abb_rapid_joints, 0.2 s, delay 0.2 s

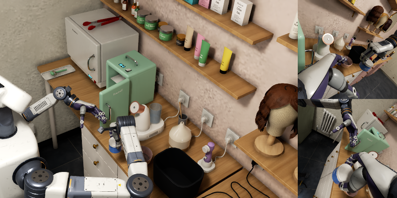R joints 81 34 -80 103 87 -60 -5, 514 -6 1021, 0 -1 -100, 29 96 -1, 55, tips 15 10 125, 24 80 126, 6 80 126, -10 44 55, -22 42 50. L joints 12 35 -1 115 84 -69 32, 487 155 1022, -18 -85 -50, -98 21 0, 96, tips 15 12 123, 21 -106 124, 4 -106 125, -13 -107 122, -28 -104 102. Torso joints 723. Base. Camera -162 -1051 2265, 50 61 -62, 80 -59 7
T_ROB_R: MoveAbsJ [81.0,33.7,-79.6,103.0,86.7,-60.3,-5.2], vmax, fine, tool0;
T_ROB_R: g_MoveTo 55.4;
T_ROB_R: Set_thumb [15.4,9.9,124.5];
T_ROB_R: Set_index [24.2,80.4,125.6];
T_ROB_R: Set_middle [6.1,80.2,125.7];
T_ROB_R: Set_ring [-10.0,43.8,54.9];
T_ROB_R: Set_little [-22.0,42.5,50.0];
T_ROB_L: MoveAbsJ [12.0,34.8,-0.9,114.8,83.9,-68.9,31.5], vmax, fine, tool0;
T_ROB_L: g_MoveTo 96.0;
T_ROB_L: Set_thumb [15.0,12.0,123.1];
T_ROB_L: Set_index [21.1,-105.7,124.2];
T_ROB_L: Set_middle [4.0,-106.2,125.3];
T_ROB_L: Set_ring [-12.6,-106.9,121.5];
T_ROB_L: Set_little [-28.2,-104.4,102.2];
Set_torso [723.0];
Set_base [0.0,0.0,0.0];

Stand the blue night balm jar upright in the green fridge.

T_ROB_R: MoveAbsJ [80.3,28.5,-79.8,105.3,87.3,-60.9,-7.3], vmax, fine, tool0;
T_ROB_R: g_MoveTo 39.7;
T_ROB_R: Set_thumb [18.4,52.8,113.5];
T_ROB_R: Set_index [22.2,58.4,121.6];
T_ROB_R: Set_middle [6.1,58.2,118.7];
T_ROB_R: Set_ring [-10.1,43.6,56.3];
T_ROB_R: Set_little [-21.5,42.0,51.3];
T_ROB_L: MoveAbsJ [11.6,29.0,-3.7,111.0,86.0,-65.8,28.9], vmax, fine, tool0;
